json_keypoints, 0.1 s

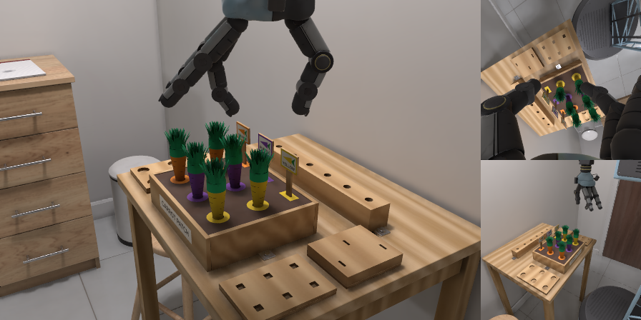R 427 38 296, 0 0 -100, -95 31 0, 70, tips 0 -47 176, 30 125 157, 0 45 178, -30 125 157. Camera 217 -503 472, 28 87 -42, 95 -31 0
{"arm": {"points": [426.7, 37.9, 415.9, 469.7, 23.8, 296.0, 384.4, 51.5, 295.7], "thumb": [0.0, -47.5, 175.8], "index": [30.3, 124.6, 157.1], "middle": [0.0, 45.5, 177.6], "ring": [-30.3, 124.9, 156.8]}}

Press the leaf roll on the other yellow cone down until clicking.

{"done": true}
